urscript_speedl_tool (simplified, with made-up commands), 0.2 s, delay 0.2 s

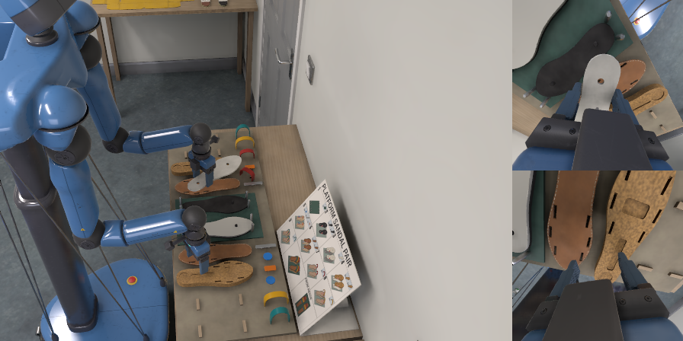R -141 1454 1028, 0 100 0, 58 0 -81, 74. L -147 1416 1377, 0 100 0, -75 0 66, 59. Base. Camera 1526, 3 70 71, 100 -4 0

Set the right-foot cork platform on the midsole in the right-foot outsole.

right: speedl(in_tool([-0.017, 0.048, 0.013, -0.02, -0.01, 0.75]), a=5)
right: rq_move(56)
left: speedl(in_tool([0.062, -0.079, 0.044, 0.02, 0.01, 1.07]), a=5)
left: rq_move(123)
set_base([0.000, 0.000, 0.00])
